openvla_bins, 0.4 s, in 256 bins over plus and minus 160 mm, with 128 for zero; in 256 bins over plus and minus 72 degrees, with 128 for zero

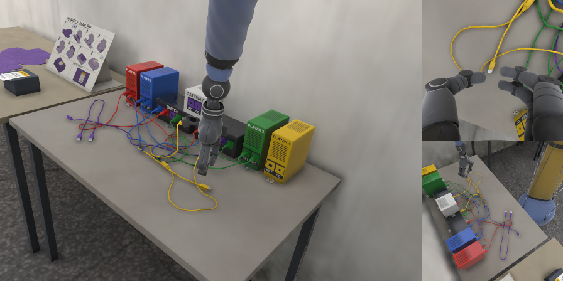R -17 81 1047, -11 86 50, 20 -47 86, 22, tips 0 -23 159, 15 22 160, -15 22 160. Base. Camera 673, 11 -86 -50

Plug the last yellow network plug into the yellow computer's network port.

112 148 145 127 126 127 38 128 128 128 128 128 128 128 128 128 128 128 128
